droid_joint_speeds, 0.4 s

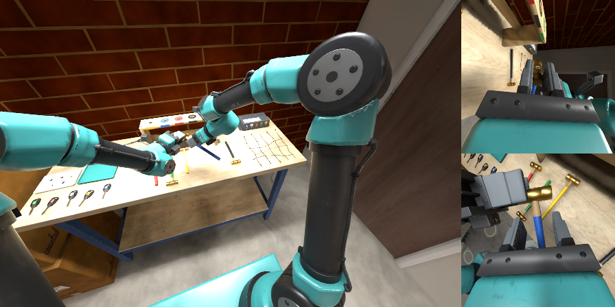R joints -18 24 106 38 22 -63, 601 -48 202, 42 64 -64, 73 -66 -17, 48. L joints -21 29 126 -21 -44 64, 630 10 214, 74 -65 -16, -11 -35 93, 20. Camera 48 -27 626, 69 -23 -69, -32 -95 0

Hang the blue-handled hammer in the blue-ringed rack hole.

[-0.01, -0.17, 0.04, -0.64, 0.10, 0.75, 0.49, -0.02, -0.04, -0.04, 0.06, 0.08, -0.15, 1.00]
